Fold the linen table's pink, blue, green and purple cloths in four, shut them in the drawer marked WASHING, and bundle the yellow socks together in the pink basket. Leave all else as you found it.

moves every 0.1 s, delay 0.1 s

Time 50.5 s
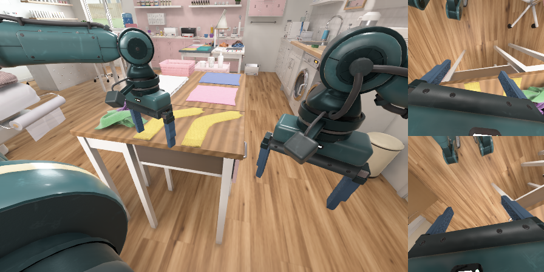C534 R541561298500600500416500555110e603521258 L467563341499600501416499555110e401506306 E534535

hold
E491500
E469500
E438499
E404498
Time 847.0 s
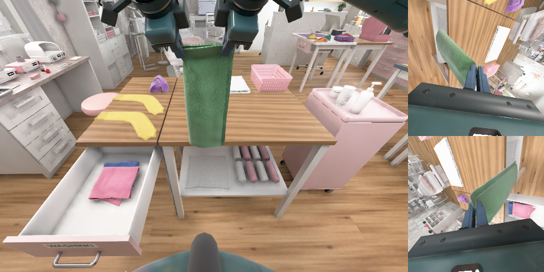C539 R512522361485574566501567425005e585508301 L485523362514573567499433574005e410496290 E500540

B499538499
B499539500
B500540500
B500541500
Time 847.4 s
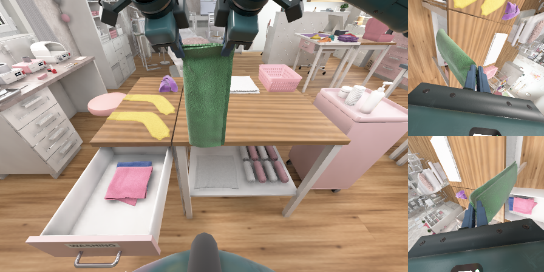C539 R512522361485574566501567425005e585508301 L485523362513573567499433574005e410496291 E500540

B499541500
B499540500
B499540500
B499540500
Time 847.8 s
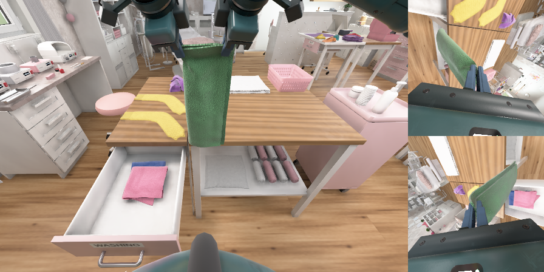C539 R512522361485574566501567425005e585508301 L485523362514573567499433574005e410496291 E500540

B499540500
B500540500
B500539500
B499538500
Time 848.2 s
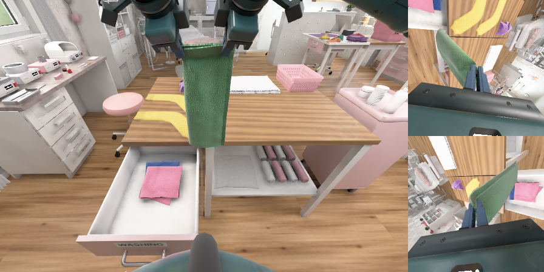C539 R512522361485574566501567425005e585508301 L485523362514573567499433574005e410496291 E500540

B499536500
B499535500
B500533500
B500532500
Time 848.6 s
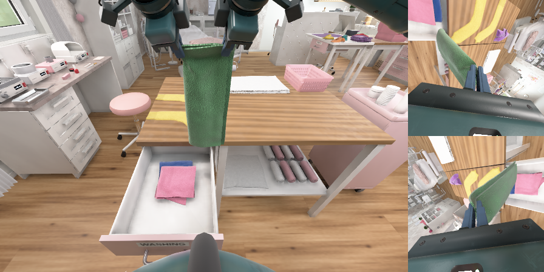C539 R512522361485574566501567425005e585508301 L485523362514573567499433574005e410496290 E500540

B500530500
B499528499
B499526499
B499524500
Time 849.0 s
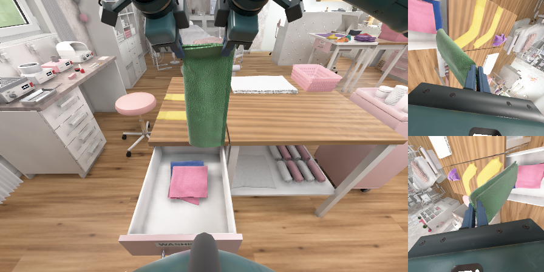C539 R512522361485574566501567425005e586508301 L485523362514573567499433574005e411496290 E500540

B500522500
B500519500
B500517500
B500514500
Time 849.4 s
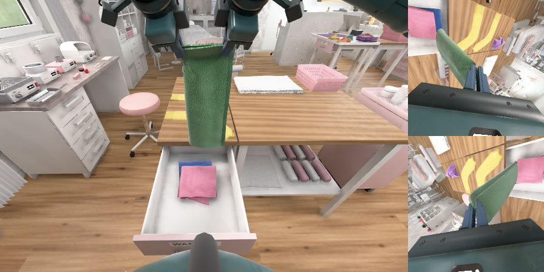C539 R512522361485574566501567425005e586508301 L485523362514573567499433574005e411496290 E500540

B500512500
B500509500
B500506500
B500503500
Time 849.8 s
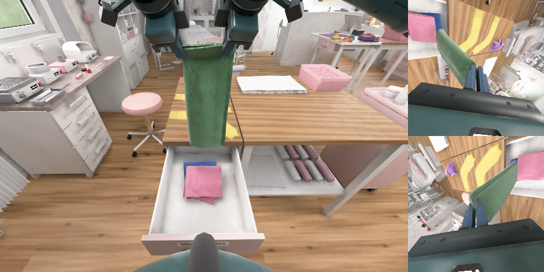C539 R512522361485574566501567425005e587508301 L485523362514573567499433574005e412496290 E500540

hold
hold
hold
R500500500 L500500500
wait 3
R500506494499500500500 L500506495499500500500
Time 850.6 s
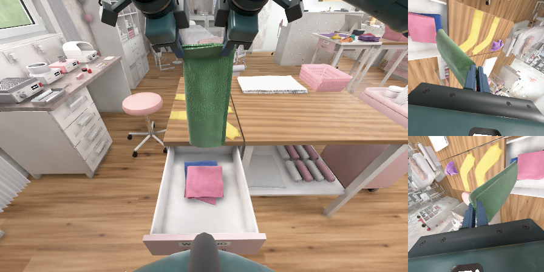C539 R512522361485574566501567425005e587508301 L485523362513573567499433574005e412496290 E500540

R499512488 L499513489
R499519483498500500500 L499519482498500500500
R499523480497500500500 L499523478497500500500
R498525477497500500500 L499525477496500500500
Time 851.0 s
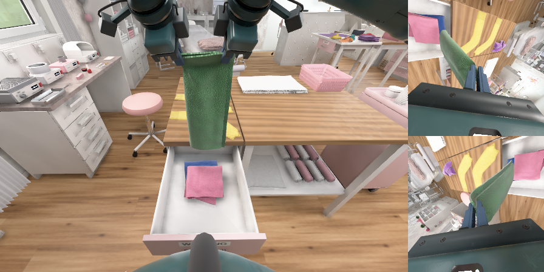C539 R512528356485575564501565424005e590511301 L485529356514574565499434575005e409497290 E500540

R498525476497501500500 L499526477496500501500
R499525477497501500500 L499526477497500501500e493502497
R499525477496500500500 L499526477497500500500
R498525477496500500500 L499526477496500500500
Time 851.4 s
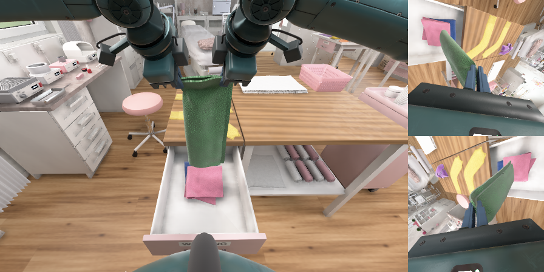C539 R511539346486577562501563422005e592515301 L485540346513577562499437578005e405499289 E500540

R498525477497500500500 L499526477496500500500
R498525477497500500500e503505500 L499526477497500500500
R498526476497500500500e502506501 L499526477497500500500
R498525476497500500500e501507502 L499526477497500501500
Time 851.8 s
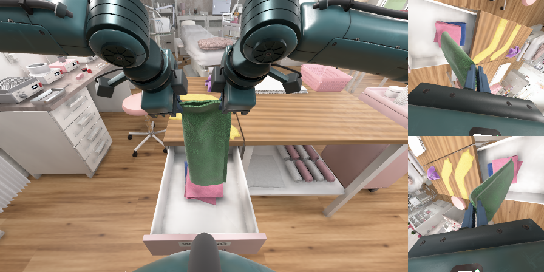C539 R511550336486580559501559419005e593517302 L484551336514580559499441580005e403501289 E500540

R498524478497500500500e501506502 L499525478497500501500
R499520482497500500500 L500520482497500500500
R499514487 L500514488
R499507494 L499507494
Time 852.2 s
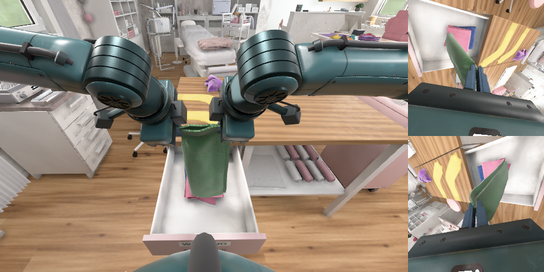C539 R510559327486582556501556417005e593520303 L484561328513582556499444583005e403503290 E500540

R499502498499500500500
L500500499499500500500
hold
hold
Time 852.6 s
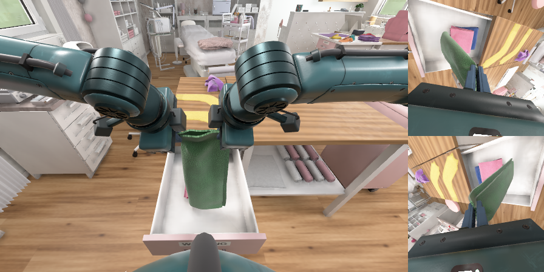C539 R510560326486582555501556417005e593520303 L484562327514582555499444583005e403503290 E500540

hold
hold
hold
hold
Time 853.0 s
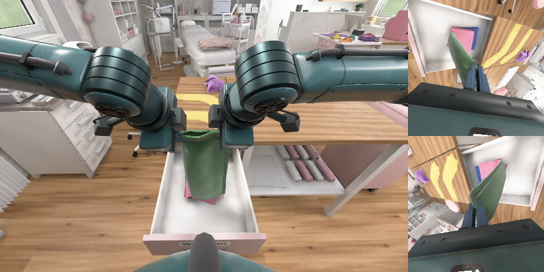C539 R510560326486582555501556417005e593520303 L484562327513582555499444583005e403503290 E500540

hold
R500500499
hold
hold
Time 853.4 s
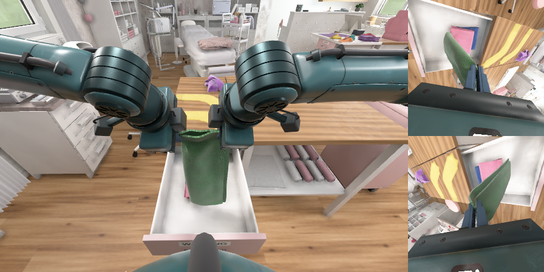C539 R510560326486582555501556417005e593520303 L484562327514582555499444583005e403503290 E500540

hold
hold
hold
hold
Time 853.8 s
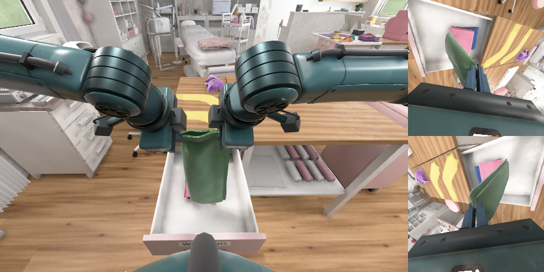C539 R510560326486582555501556417005e593520303 L484562327514582555499444583005e403503290 E500540

hold
hold
hold
hold
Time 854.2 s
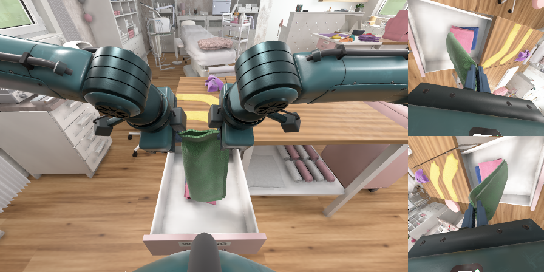C539 R510560326486582555501556417005e593520303 L484562327514582555499444583005e403503290 E500540

hold
hold
hold
hold
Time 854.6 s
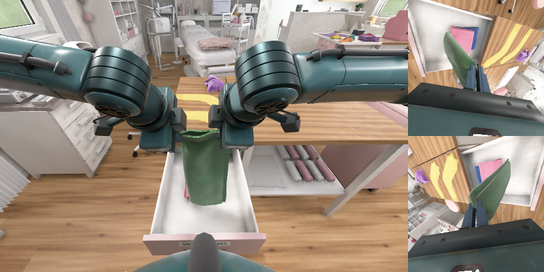C539 R510560326486582555501556417005e593520303 L484562327514582555499444583005e403503290 E500540

hold
hold
hold
hold
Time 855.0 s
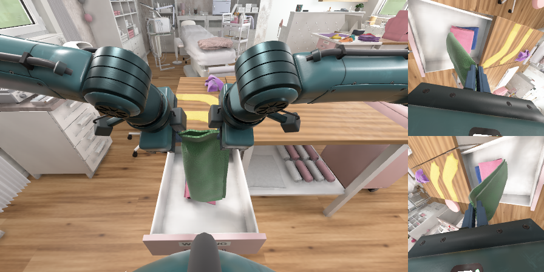C539 R510560326486582555501556417005e593520303 L484562327514582555499444583005e403503290 E500540

hold
hold
hold
hold
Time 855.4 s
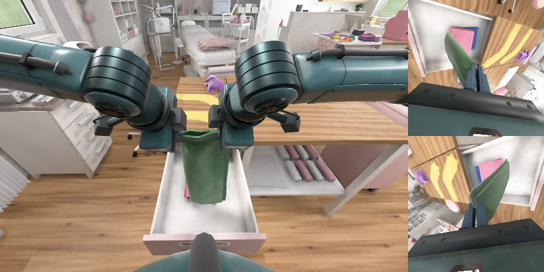C539 R510560326486582555501556417005e593520303 L484562327514582555499444583005e403503290 E500540

hold
R500519548 L502518548e507514513
R501541594 L502539595e516531527
R504569608 L501567609e524546534
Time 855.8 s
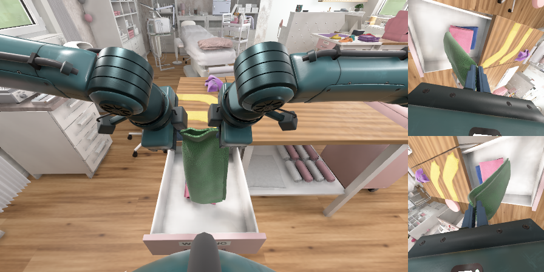C539 R510565339486582555501556417005e592526306 L485567341513582555499444583005e407510297 E500540

R504583592 L500582592501500499500e529554533
R503572558502500499500 L499572559e524546523
R502550530 L499551531e514532512
R501526511 L500526511e506517505
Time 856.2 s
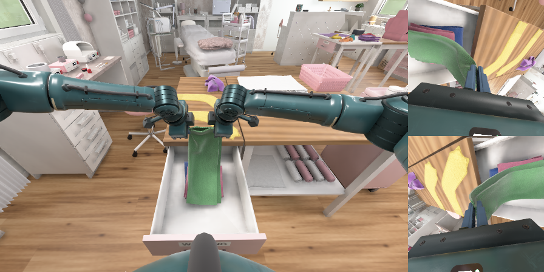C539 R510595371486583555500555417005e584542308 L484596372513583555499445583005e416528306 E500540

L500509503e503505502
R500501500
hold
hold
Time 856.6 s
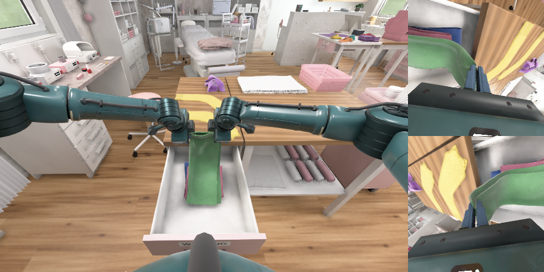C539 R510599373486582555500556417005e584543309 L484601374514582556500444583005e417529306 E500540

hold
hold
hold
hold
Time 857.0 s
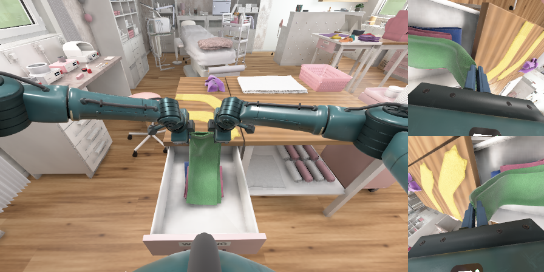C539 R510599373486582555500556417005e584543309 L484601374514582556500444583005e417529306 E500540

hold
hold
hold
R499506499 L500506499
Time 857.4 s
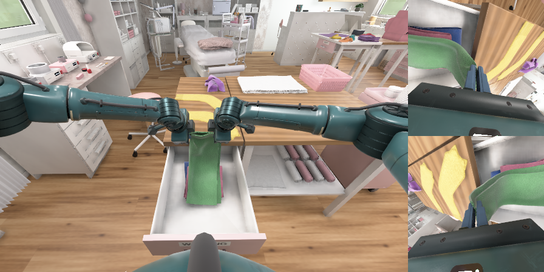C539 R510599373486582555500556417005e584543309 L484601374514582556500444583005e417529306 E500540

R499512498 L500512497
R500519495500499500500 L500519495
R500522493 L500522492
R500523489 L500523489
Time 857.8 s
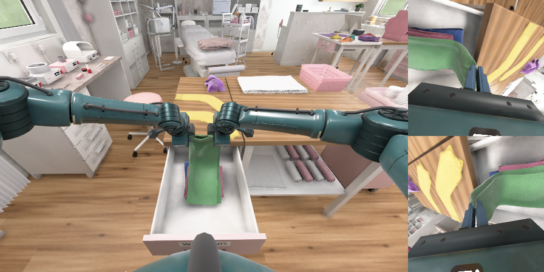C539 R510605372486582555501556417005e584547308 L484606373514582555500444583005e417533307 E500540

R500521487 L499521486499499500500
R500518483499500500500 L499518483
R500515481 L500515480
R500513479499500500500 L500513479499500500500e497505499
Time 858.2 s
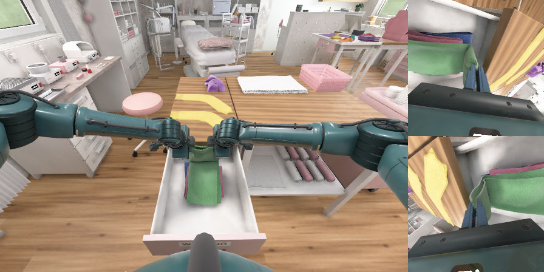C539 R510613365485582555501556417005e586552307 L484615366513582555499444583005e415537306 E500540

R500512478 L499512478e495504499
R500513477499500500500 L499512477e496504499
R500513478498500500500e504505497 L500513478499500500500e497507500
R500514479e502504498 L500514479498500500500
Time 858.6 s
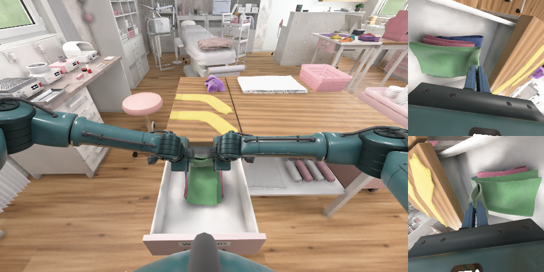C539 R510618356485583554501555416005e588554306 L484620357514583555499445583005e414539306 E500540

R500516480498500500500 L500516480
R500518480498500500500 L500518480498500500500
R500517481498500500500 L500517481498500500500
R499518481498500500500 L500518481498500500500
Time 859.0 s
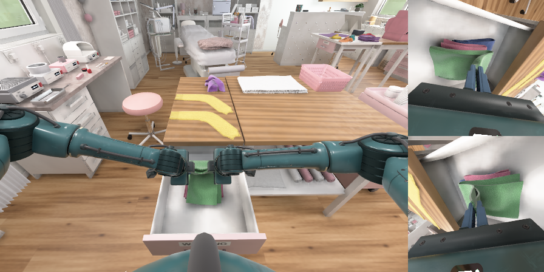C539 R510625348485584552501553415005e589558304 L484627348514584553499447585005e413544305 E500540

R499518482 L500518482498500500500
R500518482 L500518482
R500518483 L500517483
R500515486 L499514487
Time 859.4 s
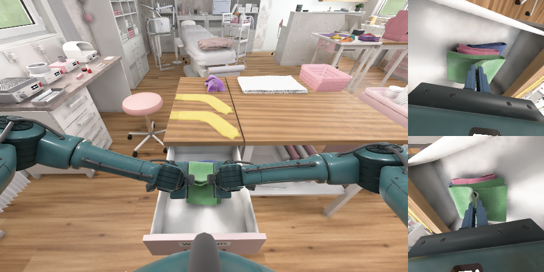C539 R510633340485585551501552414005e589564302 L484635341514585551499449586005e413550304 E500540

R499510490 L500511491
R500505495 L500506495
hold
hold
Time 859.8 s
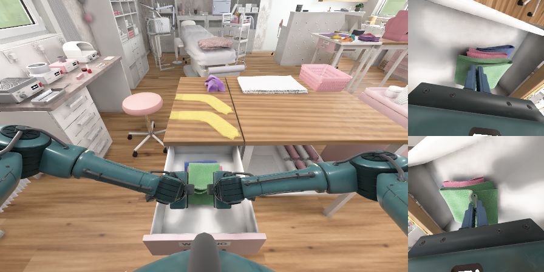C539 R510637336485585551501552414005e589566302 L484638337514585551499449586005e413553304 E500540

hold
R500503498499500500523 L500503498500500501523
R500506497499500499500 L499506497
R500505497 L499505497
hold
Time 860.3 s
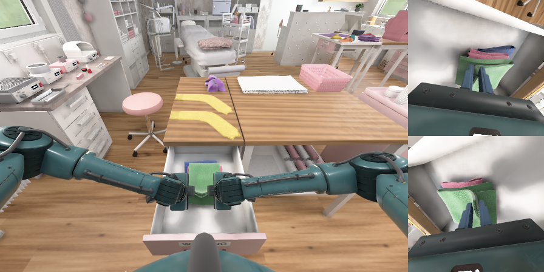C539 R510638336486585550501551414024e588567301 L484640336513585551500448586022e413554304 E500540

hold
hold
hold
R500496494 L501496494e500496501
R500491488 L501491487e497495500
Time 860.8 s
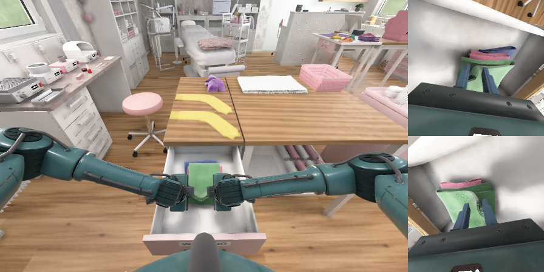C539 R510638335486585550501551414028e589566301 L484640336513585551499449586028e413553304 E500540

R500485483501500501500 L500485482e494493499
R501480481 L499480481e493490499
R505476482 L496476483e491487498
R508474486 L492474486e486484496
